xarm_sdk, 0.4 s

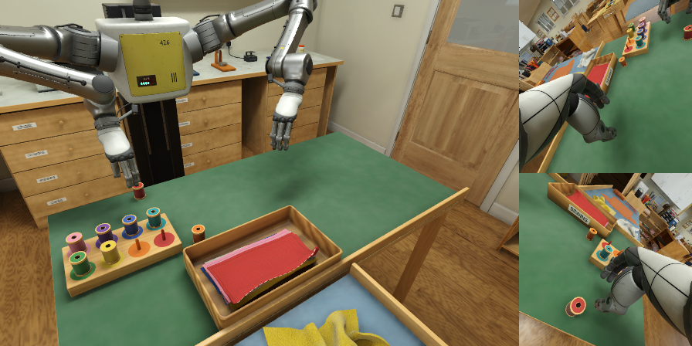R 490 -219 863, 1 0 -100, 100 -1 1, 44, tips 14 21 134, 25 80 136, 7 81 135, -11 44 71. L 628 216 937, 0 0 -100, -64 77 0, 50, tips 13 -18 134, 25 -84 135, 7 -83 135, -11 -84 131. Base. Camera 1289 -303 1360, -69 47 -55, 54 84 4
right.set_servo_cartesian([489.8, -218.5, 862.9, 179.5, -0.2, 89.7])
right.set_gripper_position(359)
right.move_thumb(13.6, 20.5, 134.2)
right.move_index(25.2, 80.2, 135.7)
right.move_middle(7.0, 80.8, 135.2)
right.move_ring(-10.5, 43.8, 71.0)
left.set_servo_cartesian([627.9, 216.5, 937.1, -180.0, 0.1, -140.1])
left.set_gripper_position(408)
left.move_thumb(13.2, -17.8, 134.0)
left.move_index(24.8, -84.1, 135.2)
left.move_middle(6.7, -83.4, 135.3)
left.move_ring(-11.2, -83.9, 131.3)
base.move(0.0, 0.0, 0.0)

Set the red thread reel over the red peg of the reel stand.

right.set_servo_cartesian([455.5, -201.7, 834.7, 179.9, 0.0, 89.7])
right.set_gripper_position(361)
right.move_thumb(13.8, 20.5, 134.1)
right.move_index(25.1, 80.1, 135.7)
right.move_middle(7.0, 80.1, 135.2)
right.move_ring(-10.6, 43.8, 71.1)
left.set_servo_cartesian([628.2, 216.9, 936.5, -179.9, 0.0, -140.1])
left.set_gripper_position(407)
left.move_thumb(13.1, -17.9, 134.0)
left.move_index(24.9, -84.2, 135.2)
left.move_middle(6.6, -83.9, 135.3)
left.move_ring(-11.2, -84.5, 131.8)
base.move(-0.1, -0.1, 0.0)
